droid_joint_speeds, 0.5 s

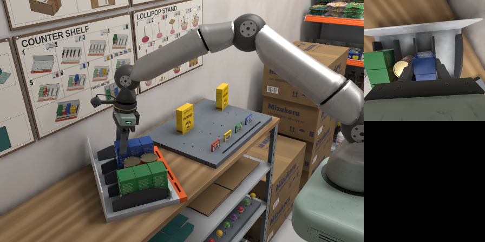R joints -4 53 33 70 -24 54 -23, 662 276 132, 10 17 -98, 85 -52 0, 50. Torso joints 579. Base. Camera -77 885 688, 56 -69 -45, -79 -61 -3

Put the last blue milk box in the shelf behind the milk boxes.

[0.00, 0.01, 0.00, 0.00, 0.00, -0.01, 0.00, 0.42, 0.000, 0.000, 0.000, 0.000]
